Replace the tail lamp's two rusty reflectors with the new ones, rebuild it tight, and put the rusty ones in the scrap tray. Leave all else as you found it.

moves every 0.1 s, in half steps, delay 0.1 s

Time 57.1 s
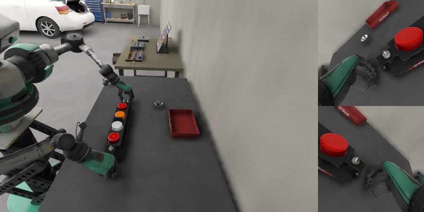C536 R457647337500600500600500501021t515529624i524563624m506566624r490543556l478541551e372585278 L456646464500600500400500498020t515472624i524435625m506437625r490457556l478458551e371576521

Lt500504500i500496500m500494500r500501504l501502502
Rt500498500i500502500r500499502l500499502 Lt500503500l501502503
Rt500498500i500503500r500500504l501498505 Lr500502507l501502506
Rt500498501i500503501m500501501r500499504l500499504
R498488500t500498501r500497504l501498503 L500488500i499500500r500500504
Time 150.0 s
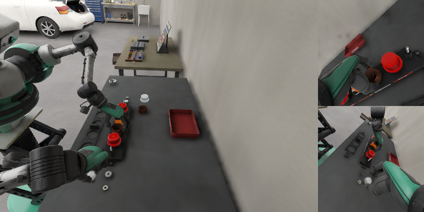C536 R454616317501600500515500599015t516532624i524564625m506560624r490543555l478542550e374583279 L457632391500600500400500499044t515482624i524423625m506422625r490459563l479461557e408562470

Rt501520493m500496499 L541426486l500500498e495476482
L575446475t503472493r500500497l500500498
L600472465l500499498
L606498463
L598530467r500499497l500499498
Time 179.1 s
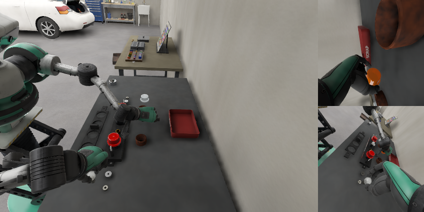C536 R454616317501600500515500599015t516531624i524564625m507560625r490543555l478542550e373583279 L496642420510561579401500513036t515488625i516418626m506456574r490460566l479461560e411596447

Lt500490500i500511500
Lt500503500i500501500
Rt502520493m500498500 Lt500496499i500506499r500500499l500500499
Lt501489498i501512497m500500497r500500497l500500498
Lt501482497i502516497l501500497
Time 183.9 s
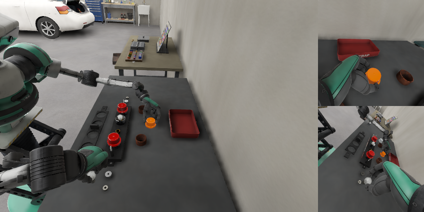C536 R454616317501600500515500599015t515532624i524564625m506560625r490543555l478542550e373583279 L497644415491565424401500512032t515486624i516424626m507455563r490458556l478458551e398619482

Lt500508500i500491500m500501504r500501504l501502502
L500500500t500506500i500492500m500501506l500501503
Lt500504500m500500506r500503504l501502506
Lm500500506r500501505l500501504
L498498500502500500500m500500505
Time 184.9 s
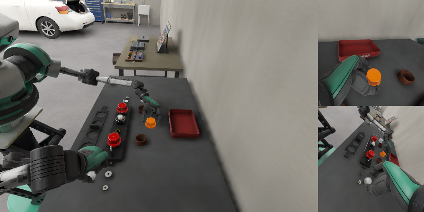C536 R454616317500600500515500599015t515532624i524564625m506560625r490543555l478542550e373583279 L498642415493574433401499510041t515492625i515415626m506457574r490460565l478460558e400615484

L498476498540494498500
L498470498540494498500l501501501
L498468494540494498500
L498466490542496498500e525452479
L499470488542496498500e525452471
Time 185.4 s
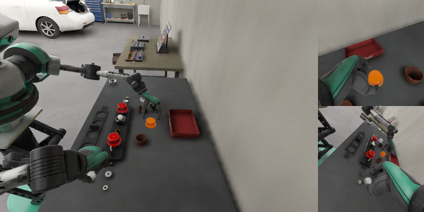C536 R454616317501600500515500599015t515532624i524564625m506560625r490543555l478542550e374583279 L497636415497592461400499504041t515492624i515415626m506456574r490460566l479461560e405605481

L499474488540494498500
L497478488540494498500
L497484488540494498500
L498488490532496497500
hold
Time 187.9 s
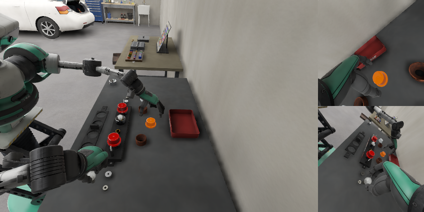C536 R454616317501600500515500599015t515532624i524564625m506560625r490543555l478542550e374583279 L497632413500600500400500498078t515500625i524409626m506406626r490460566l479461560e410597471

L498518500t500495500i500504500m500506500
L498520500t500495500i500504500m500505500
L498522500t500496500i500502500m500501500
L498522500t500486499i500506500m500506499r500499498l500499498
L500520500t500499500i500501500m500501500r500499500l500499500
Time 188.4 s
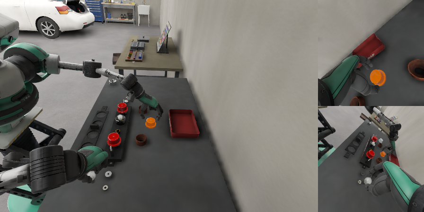C536 R454616317501600500515500599015t515532624i524564625m506560625r490543555l478542550e374583279 L497637413500600500400500498060t515490624i524415626m506415626r490460566l479461560e409599471

L500518500r500500501
L498516498i500499500l500500501
L498512500
L500508500
L500508500t500494500i500505500m500506500
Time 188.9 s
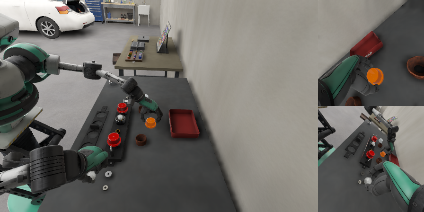C536 R454616317501600500515500599015t515532624i524564625m506560625r490543555l478542550e374583279 L496641413500600500400500498058t515490624i524417626m506416626r490460566l479460560e409601471

L500508500t500488500i500511500m500512500
L500506500t500496500i500502500m500502500r500500499
Lt501487498i499506499m500506498r500500498l500500498
L498492500t501477495i499509498m500509497r500500497
L498472502t502472493i499514497m500514496r500500497l501500497
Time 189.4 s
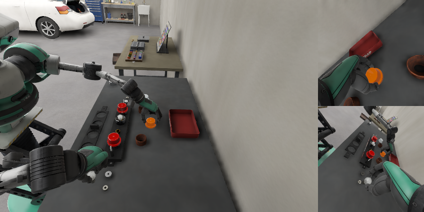C536 R454616317501600500515500599015t515532624i524564625m506560625r490543555l478542550e374583279 L497643413500600500400500498043t515481624i523423625m506423625r490460565l479460559e409601471

L500442502t502474493r500500497e506468502
L500416500t502473493i499515497m500516496r500500497l501499498
L488406497r500500497l500500498
L464412496r500500497l500500498
L438432495r500500497l500500498
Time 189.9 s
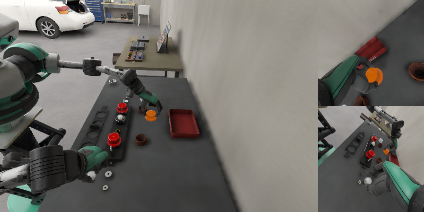C536 R454616317501600500515500599015t515532624i524564625m506560625r490543555l478542550e373583279 L495626413500600500400500498041t515481624i524425625m506424625r490460561l479460555e410593473

L416462494
L400488493t502472492r500499498l500499498e486502547
L394500493
L394500493
L396500493t503472492r499499499l500499498
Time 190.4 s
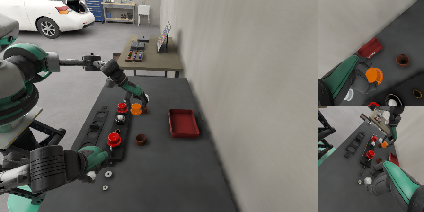C536 R454616317500600500515499599015t515532624i524564625m506560625r490543555l478542550e374583279 L473619411501600500400501498041t515481624i524425625m506424625r491459558l479459552e406594484

L412510494
L440526495
L470530497r500499499
L490518500
L498504500500500502500
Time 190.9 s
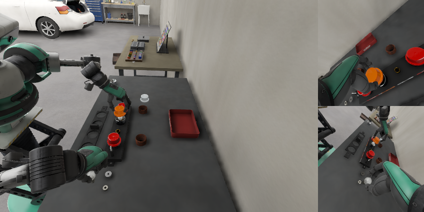C536 R454616317501600500515500599015t515532624i524564625m506560625r490543555l478542550e374583279 L457623410501600500400501498041t516481624i524425625m506424625r490458556l478458551e404598488

hold
hold
hold
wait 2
L498516502
L498532506
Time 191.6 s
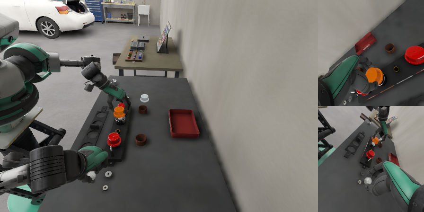C536 R454616317501600500515500599015t515532624i524564625m506560625r490543555l478542550e373583279 L457624410500600500400500498041t516481624i524425625m506424625r490458556l478458551e404598488

L498536506e494510510
L498526502
L498520500
L500518500
hold
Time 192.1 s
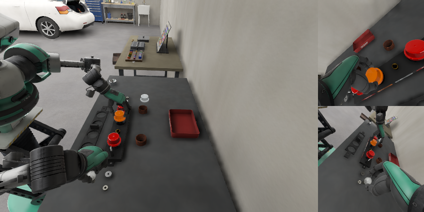C536 R454616317501600500515500599015t515532624i524564625m506560625r490543555l478542550e374583279 L457631411500600500400500498041t516481624i524425625m506424625r490458556l478458551e402600490

L498504500
hold
hold
Lt502479495i498511498m499511497r500499500
Lt501493499i499504500m500504499
Lt500501500i500499500m500499500r500501500
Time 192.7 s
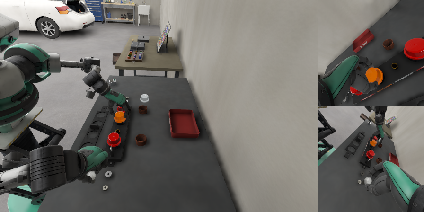C536 R454616317501600500515500599015t515532624i524564625m506560625r490543555l478542550e374583279 L456632411500600500400500498042t516481624i524424625m506424625r490458556l478458551e402601490

Lt500501500r500501500
Lt500502500i500498500m500498500
Rt503521493i497485495m500497499 L500500500t500502500i500498500m500498500
Lt500507500i500495500m500495500r500500501l500501501
Lt500505500i500495500r500502503l501503503
Li500498500m500498500r500501506l500501504
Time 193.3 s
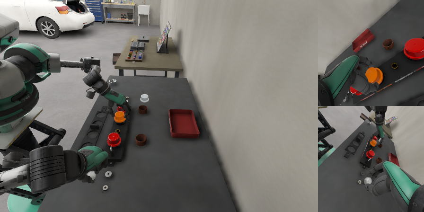C536 R454616317501600500515500599015t515532624i523564626m506560625r490543555l478542550e374583279 L456632411500600500400500498052t516486624i524419625m506419625r490458557l478459551e402601490

Lm500501500r500501504l500501503
L500496500r500500503l500500506
L500480500t499500500r500500502
L498460504t499503500i500498500m500497500r500500502
L493446524t500504500i500496500m500496500r500500502
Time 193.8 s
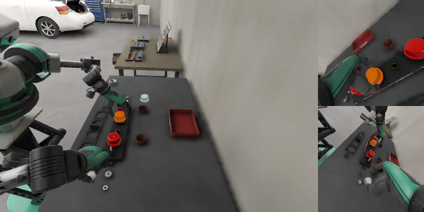C536 R454616317501600500515500599015t515532624i523564626m506560625r490543555l478542550e374583279 L457629411500600500400500498055t515488624i524418625m506419625r490460563l478461558e403599489

L486444549m500496500r500500502
L476462579t500502500r500500502
L469484599r500500502e442488581
L467498607500494502500e430490585
L467498607500486500500e426488577
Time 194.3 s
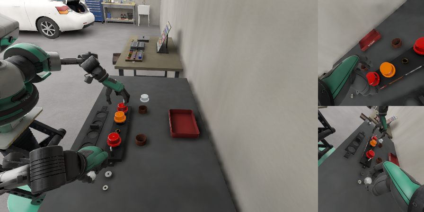C536 R454616317500600500515499599015t515532624i523564626m506560625r490543555l478542550e374583279 L451621428500600500400500498063t515492624i524414625m506414625r490460566l478460559e392596505

L467500605500482500500e423488568
L467502605502480502500
L469498607500478502500
L469500607500478502500
L469498607500478500500
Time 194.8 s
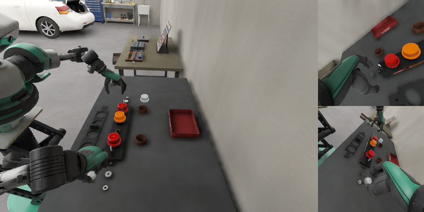C536 R454616317500600501515499599015t515532624i523564626m506560625r490543555l478542550e374583279 L443621455500600499402500481063t515492624i524414625m506414625r490460566l478460559e370592521

L467500607502478500500
Rt502520493 L467498607502478500500
L467500605500478502500
L469500605500478502500
L469500607500478500500
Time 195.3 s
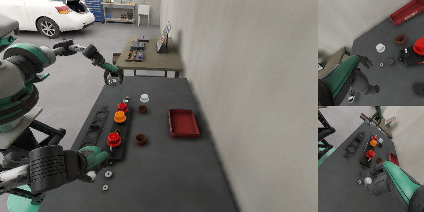C536 R454616317501600500515499599015t515532624i523564626m506560625r490543555l478542550e373583279 L435621481500600500407500463063t515492624i524414625m506414625r490460566l478460559e345583528

L467498607500478500500
L467500607500478500500e418472492
L467500607502478500500
L469504605502478500500
L469520599500478500500
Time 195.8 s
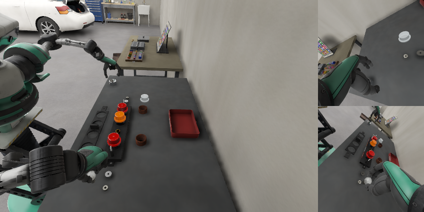C536 R454616317501600500515499599015t515532624i523564626m506560625r490543555l478542550e373583279 L427621508501600500416500446063t515492624i524414625m506414625r490460566l478460559e324575527

L474538587500480500500
L481552559500484500500
L491552528502490500500
L496534506
hold
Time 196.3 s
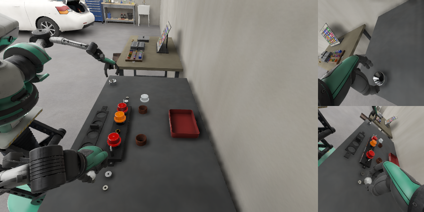C536 R454616317501600500515500599015t515532624i523564626m506560625r490543555l478542550e373583279 L422631524500600500424500435063t515492624i524414625m506414625r490460566l478460559e319573525

L500500500500498500500
hold
hold
hold
hold
L498520498
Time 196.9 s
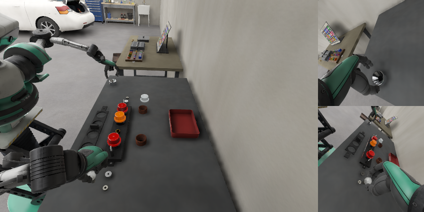C536 R454616317501600500515500599015t515532624i523564626m506560625r490543555l478542550e373583279 L422632524500600500425500434063t515492624i524414625m506414625r490460566l478460559e320573525

L498540498
L498554498
L498552500t500497500i499503500m500503500
L498536500t500491500i499509500m500508500e506510502
L500518500t500488500i500512500m500512500
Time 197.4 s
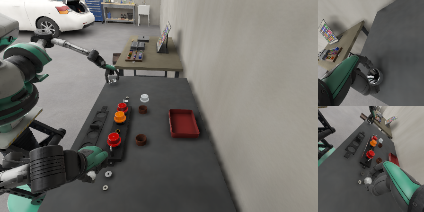C536 R454616317501600500515500599015t515532624i523564626m506560625r490543555l478542550e374583279 L422642524500600500425500434060t515491624i524416625m506416625r490460566l478460559e321573526

Lt500497500i500501500m500501500
L500498500t501489499i500504500m500505499r500500498l501500499
L498480500t502478496i499509499m500509498r500500497l501500497
L500458500t502472493i499514497m500514496
L500444500r500500497
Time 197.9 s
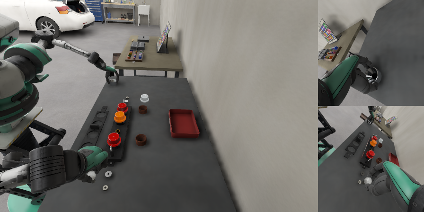C536 R454616317501600500515500599015t515532624i523564626m506560625r490543555l478542550e374583279 L421641524500600500425500434045t516482624i524423626m506422625r490460564l479460557e321574525

L500446500t501472493i498516497m499516496r500500497l500500498
L500464500l500500498
Lr500500497l500499498
L500498502l500499498
Lr500499497l500499498
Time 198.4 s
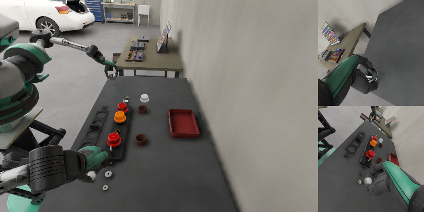C536 R454616317501600500515500599015t515532624i523564626m506560625r490543555l478542550e374583279 L422632524500600500425500434044t515482624i523424625m506423625r490460560l479460554e319573525

hold
Ll500499498
L500496496500502500500r499499499
L505484480500504500500
L512468459500506500500
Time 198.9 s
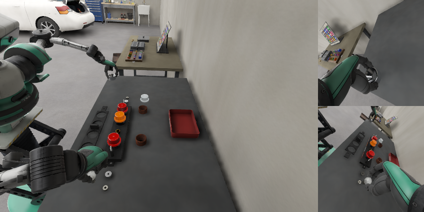C536 R454616317501600500515500599015t515532624i523564626m506560625r490543555l478542550e374583279 L422631523500600500424500435044t515482624i523424625m506423625r490459557l478458551e320573525

L519454431500512500500r500499499
L524448409500518500500
L529456395500520500500
L529468389500520500500
L529484385500520500500
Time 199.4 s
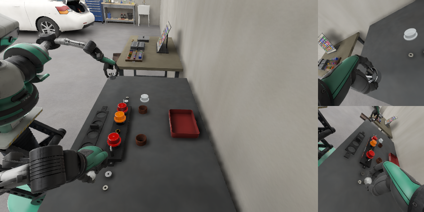C536 R454616317501600500515500599015t515532624i523564626m506560625r490543555l478542550e374583279 L428621500500600500416501446044t515482624i523424625m506423625r490458556l478458551e331578528

L529492385500520500500
L531498383498520502500
L531500383498522500500e611542487
L531500383500522500500
L529498385500520500500
